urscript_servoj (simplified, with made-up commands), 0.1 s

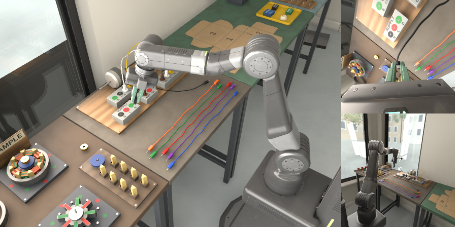R joints -22 30 59 11 74 70, 624 207 1010, 20 28 -94, -72 -61 -33, 11. Torso joints 305. Base. Camera -49 845 1839, 44 -55 -71, -80 -60 -3
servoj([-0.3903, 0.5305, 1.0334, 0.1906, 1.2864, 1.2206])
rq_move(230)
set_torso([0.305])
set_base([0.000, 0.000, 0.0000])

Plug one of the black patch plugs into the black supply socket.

servoj([-0.4242, 0.5262, 1.0422, 0.0821, 1.2374, 1.1472])
rq_move(255)
